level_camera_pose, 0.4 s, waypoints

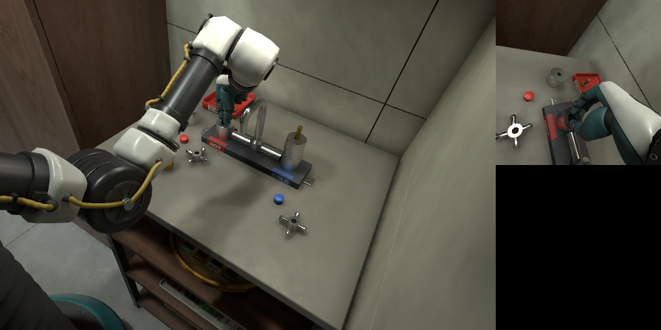R -5 422 586, 1 100 0, -27 0 96, 8, tips 15 35 124, 24 56 125, 6 59 126, -10 43 57, -22 42 51. Base. Camera 500, 8 70 71, 99 -11 0
R499606397501600500473500596008t500500500i500500500m500500500r500500500l500500500 B500500500

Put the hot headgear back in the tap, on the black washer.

R499605397501600500473500596024t500490500i500513501m500510500r500498506l501498505
